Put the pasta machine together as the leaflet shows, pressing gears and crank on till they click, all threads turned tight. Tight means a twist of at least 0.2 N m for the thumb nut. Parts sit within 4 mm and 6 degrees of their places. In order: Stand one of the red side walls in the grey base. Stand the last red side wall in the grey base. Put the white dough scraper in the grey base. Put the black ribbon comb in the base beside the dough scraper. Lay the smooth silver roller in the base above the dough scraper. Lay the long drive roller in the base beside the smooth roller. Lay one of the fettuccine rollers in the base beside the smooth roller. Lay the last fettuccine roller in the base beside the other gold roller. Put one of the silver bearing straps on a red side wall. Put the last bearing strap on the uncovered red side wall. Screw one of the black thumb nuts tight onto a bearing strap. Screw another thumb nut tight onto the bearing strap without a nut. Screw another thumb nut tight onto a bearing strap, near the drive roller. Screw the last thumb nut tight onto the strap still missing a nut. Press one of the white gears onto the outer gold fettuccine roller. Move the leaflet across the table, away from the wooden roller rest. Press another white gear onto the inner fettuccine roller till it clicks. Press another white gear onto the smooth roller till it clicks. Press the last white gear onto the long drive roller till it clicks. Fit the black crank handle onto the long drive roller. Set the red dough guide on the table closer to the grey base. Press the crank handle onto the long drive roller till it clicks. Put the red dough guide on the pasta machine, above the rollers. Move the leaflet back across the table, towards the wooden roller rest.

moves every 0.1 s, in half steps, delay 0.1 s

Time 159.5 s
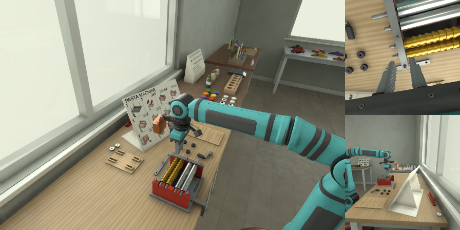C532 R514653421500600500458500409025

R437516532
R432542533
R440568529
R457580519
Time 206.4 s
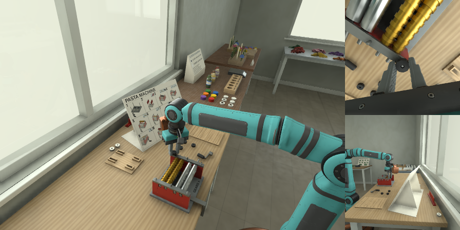C532 R510660423499600500406500467024

R502498499500630500500
R502498499499630502500
R502498499499630502500
R502498499499620502500
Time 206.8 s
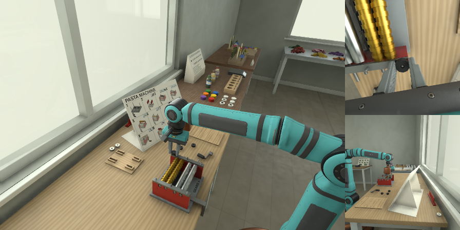C532 R510660423499600500410499544024

R502498499500608500500
R502498499500598500500
R502498499500592500500
R502498499500584500500
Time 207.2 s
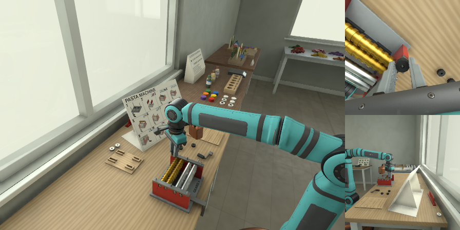C532 R510660423500600501457499590024

R502498499499574502500
R502498499499550502500
hold
hold
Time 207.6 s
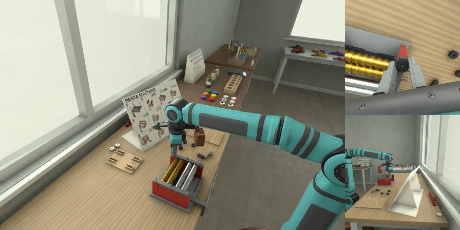C532 R510660423499600501496499600024

hold
R502498499500502500511
hold
hold
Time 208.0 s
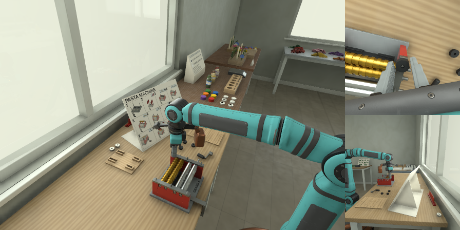C532 R510660423499600501497499600035

hold
R501494498
R501482498
R502464499500498500500
R503446503500492500500
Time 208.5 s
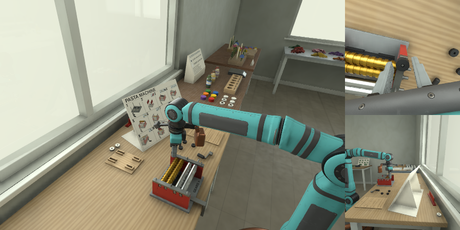C532 R510659423499600501498499600035

R505436510500484500500
R509444521500466500500
R512458532500450500503
R514482539501434498500
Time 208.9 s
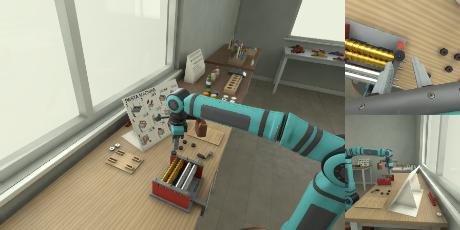C532 R511649425499600500484500599035

R516502546501426498500
R516516546501422498500
R517520549500420500500
R517522549500420500500
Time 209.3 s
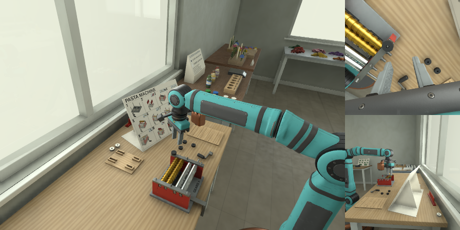C532 R513649433500600500443500582038

R517522549502420501500
R517522549502420501503
R518520547502420501500
R517522549500420500500
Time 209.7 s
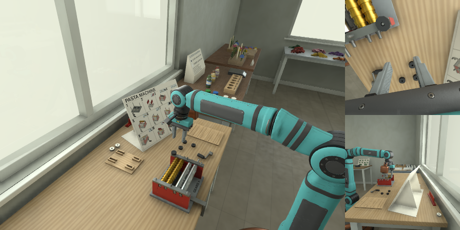C532 R516654442500600500411500545041

R517522549500422500500
R517524549500422500500
R518524547502422501500
R518534545502424501503
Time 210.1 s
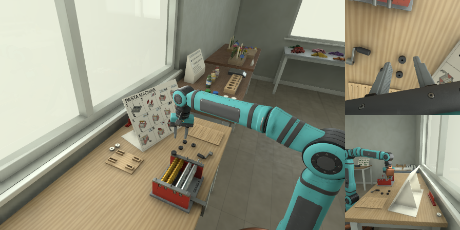C532 R519658451500600499400500498041

R515546542502428501500
R513564535500444500500
R508574523500460500500
R505568512500478500500
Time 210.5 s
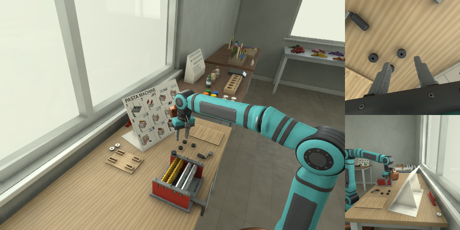C532 R521667459500600500409500458044

R503552503
R502528499
R501510498502500501500
hold
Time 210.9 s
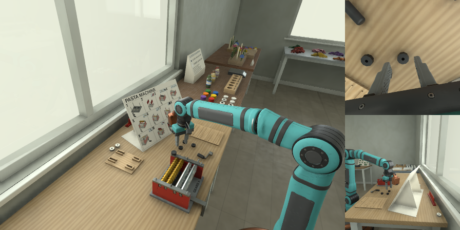C532 R522676460500600499412500452044

R501496498
hold
R501500498500500500496
R501514498
R501528498500500500497
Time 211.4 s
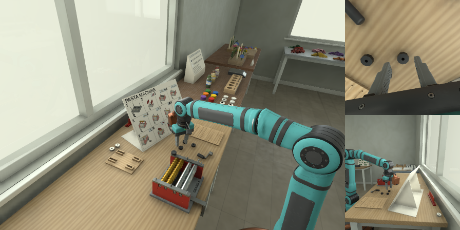C532 R521676460500600500412500452040

R501538498
R499536498
R499522498
hold
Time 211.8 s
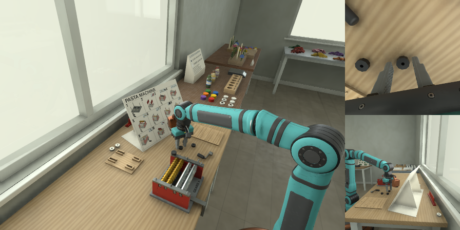C532 R521682460500600500412500452037

hold
R502498499500500500463
hold
hold
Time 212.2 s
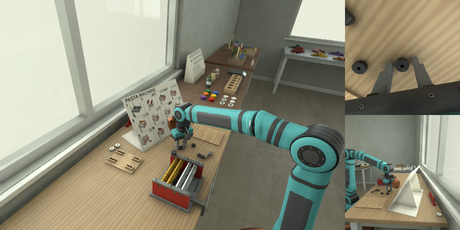C532 R521684460500600500412500452036

hold
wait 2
R499482496
R496464493500496500500
R483446479500482500500
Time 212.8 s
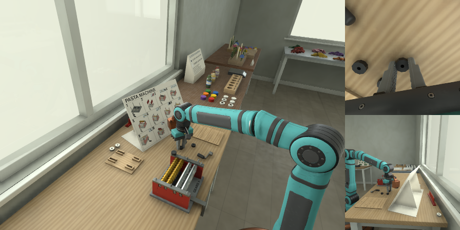C532 R521683460500600500412500452023

R467440463502464501500
R446448443500444500500
R433458429500430500500
R424468422500424500500
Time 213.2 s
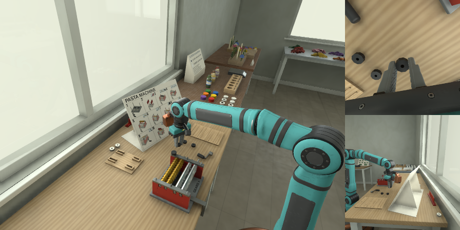C532 R516674455500600500423500437023

R426470418500422500500
R430468416500422500500
R437468413498420499500
R444466411498420501500
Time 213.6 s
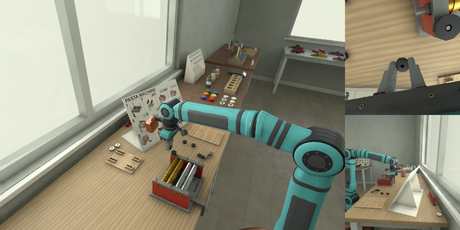C532 R503669441501600501460501408023

R451464409498420501500
R461462404498422501500
R470462400500422500500
R482460397500420500500
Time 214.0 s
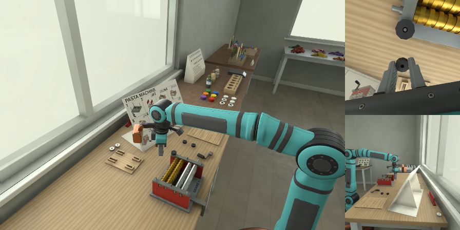C532 R494663425500600501509500400023

R488458395500420500500
R497456393498420499500
R502456390498422499500
R506458391498424499500
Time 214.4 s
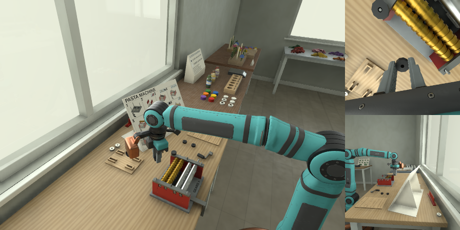C532 R491656406500600501555501416023

R506466398498428499500
R505486416498442499500
R503506438498456499500
R502526465498474499500
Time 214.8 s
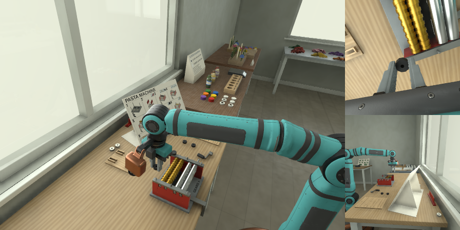C532 R492650388500600501585500448023

R502532484
R504524495
hold
hold
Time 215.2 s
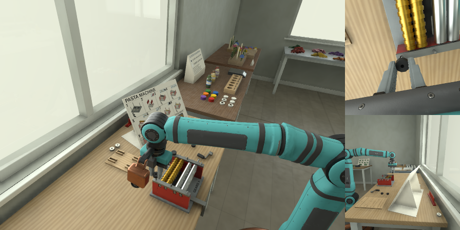C532 R492655384501600500591500458023

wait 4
R504498501
hold
hold
hold
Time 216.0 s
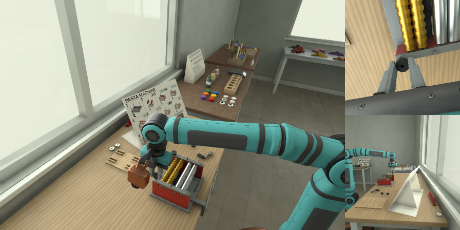C532 R492656384500600500591500458023

hold
R500500500
R499502502
R499506502
R502508501
R502510499
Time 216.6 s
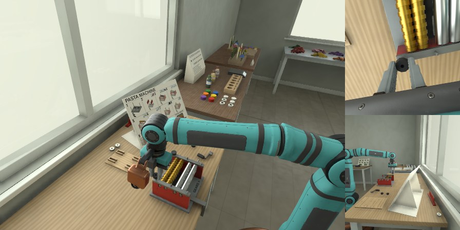C532 R492656384500600500591500458023

R502510499
R502510501
R502510501
R502510501
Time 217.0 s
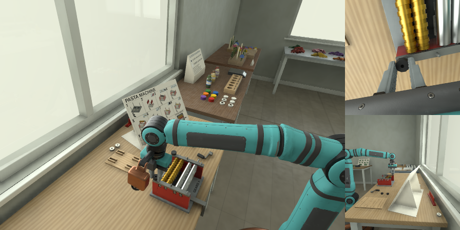C532 R492659384500600500591500458023

R502510501
R502498501
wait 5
R502498501502544501500
R502498501502586501500
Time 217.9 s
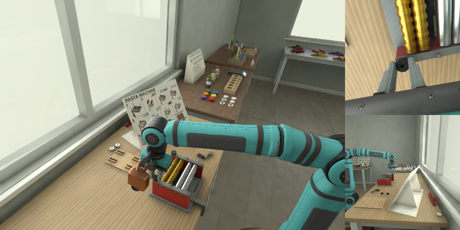C532 R492659384500600500591500458023

R502498501501620502500
R502498501501626502500
R502498501501628502500
R502498501502628501500
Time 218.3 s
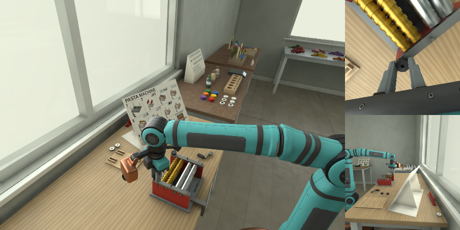C532 R492659384500600500550500414023

R502498501502628501500
R502498501502628501500
R502498501502628501500
R502498501502626501500
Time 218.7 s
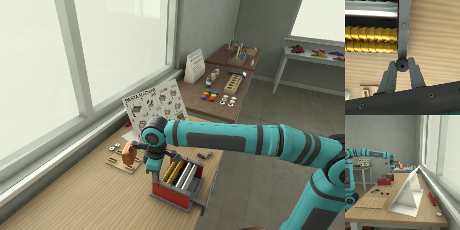C532 R492659384500600500474500403023

R502498499502626501500
R502498499502628501500
R502498499502628501500
R502498499502628501500
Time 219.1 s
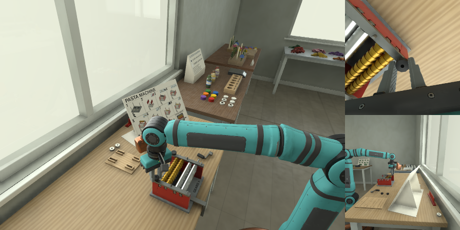C532 R492659384500600500414500450023

R502498499502628501500
R502498499502628501500
R501498498500628500500
R501498498500626500500
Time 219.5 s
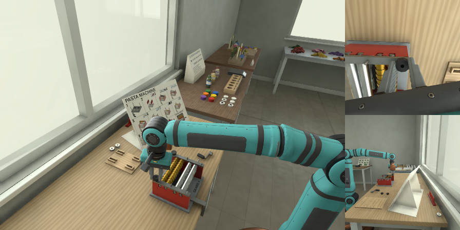C532 R492659384500600500403500526023

R501498498500626500500
R501498498499628502500
R500498500501628502500
R500498500502620501500
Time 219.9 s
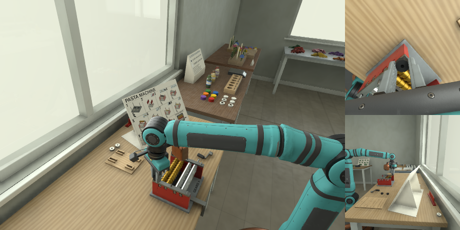C532 R492659384500600500450500586023

R500498500502584501500
hold
hold
hold
